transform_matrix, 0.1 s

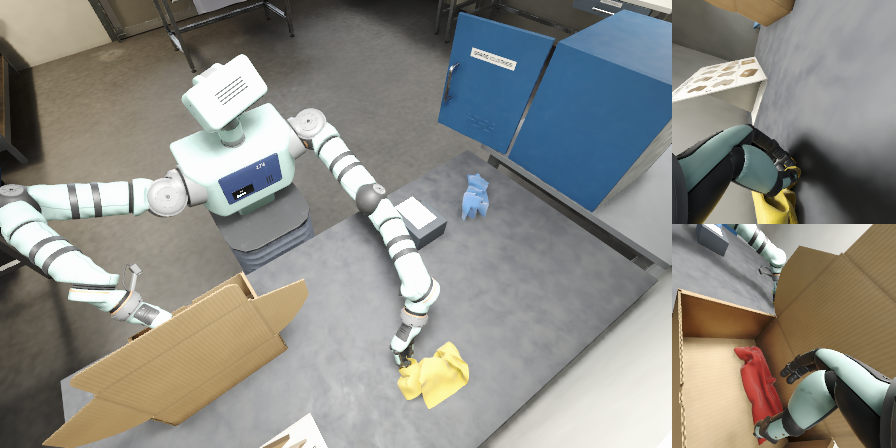R 408 -352 172, 0 0 -100, 83 55 0, 59, tips 13 3 105, 18 75 105, 3 75 105. L 741 96 18, 45 6 -89, -14 99 0, 0, tips 13 -35 103, 17 -45 105, 4 -46 104. Base. Camera 884 -138 925, -54 28 -79, 54 84 -7
right matrix: -0.550 0.835 0.003 0.408 0.835 0.550 0.001 -0.352 -0.001 0.003 -1.000 0.172; gripper: 0.059; thumb: 0.013 0.003 0.105; index: 0.018 0.075 0.105; middle: 0.003 0.075 0.105
left matrix: -0.883 -0.144 0.448 0.741 -0.129 0.990 0.063 0.096 -0.452 -0.002 -0.892 0.018; gripper: 0.000; thumb: 0.013 -0.035 0.103; index: 0.017 -0.045 0.105; middle: 0.004 -0.046 0.104
base: 0.000 0.000 0.000

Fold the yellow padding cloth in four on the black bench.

right matrix: -0.550 0.835 0.003 0.408 0.835 0.550 0.001 -0.353 -0.001 0.003 -1.000 0.172; gripper: 0.060; index: 0.018 0.075 0.106; middle: 0.003 0.076 0.105
left matrix: -0.883 -0.144 0.448 0.739 -0.129 0.990 0.063 0.097 -0.452 -0.002 -0.892 0.021; thumb: 0.014 -0.040 0.101; index: 0.017 -0.040 0.103
